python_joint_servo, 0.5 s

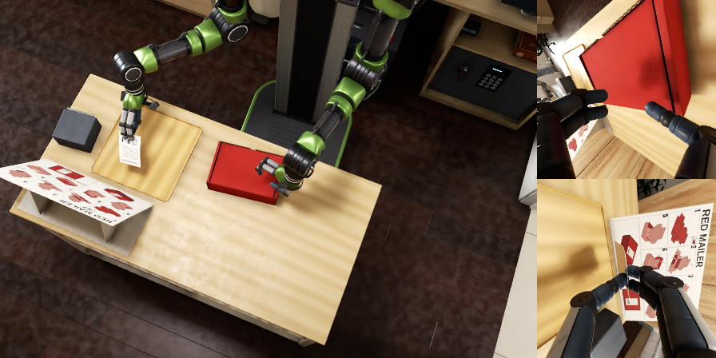R joints 42 -3 102 13 -92 -41, 491 -443 941, 81 7 -59, 59 -6 80, 0, tips 0 -6 145, 12 7 146, -12 7 147. L joints -17 2 93 0 -84 -91, 472 11 892, -6 -65 -76, 35 70 -63, 45, tips 0 31 129, 12 -30 130, -12 -30 131. Torso joints 747. Base. Camera 1019 182 2548, -31 -9 -95, -32 95 1
right.servo_j([0.726, -0.050, 1.783, 0.226, -1.608, -0.713])
right.gripper.move(0.000)
right.move_thumb(0.000, -0.006, 0.145)
right.move_index(0.012, 0.007, 0.146)
right.move_middle(-0.012, 0.007, 0.147)
left.servo_j([-0.290, 0.033, 1.621, -0.005, -1.464, -1.587])
left.gripper.move(0.045)
left.move_thumb(0.000, 0.031, 0.129)
left.move_index(0.012, -0.030, 0.130)
left.move_middle(-0.012, -0.030, 0.131)
torso.move(0.747)
base.move(0.000, 0.000, 0.000)

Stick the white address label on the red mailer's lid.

right.servo_j([0.207, -0.320, 2.039, 0.051, -1.509, -0.242])
right.move_thumb(0.000, 0.003, 0.141)
right.move_index(0.012, 0.000, 0.143)
right.move_middle(-0.012, -0.002, 0.143)
left.servo_j([-0.291, 0.034, 1.619, -0.004, -1.462, -1.586])
left.move_thumb(0.000, 0.032, 0.129)
left.move_index(0.012, -0.031, 0.130)
